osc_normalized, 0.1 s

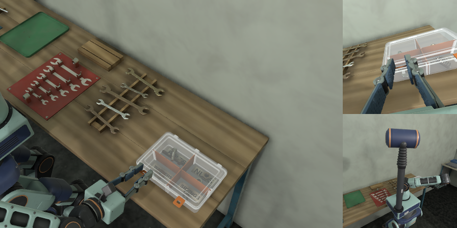R 213 -459 895, 95 1 -31, 1 -100 1, 25. Base. Camera -140 -866 1851, 48 40 -79, 64 -77 0

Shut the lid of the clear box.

[-0.001, 0.000, -0.008, 0.000, 0.000, 0.000, 0.69, 0.000, 0.000, 0.000]
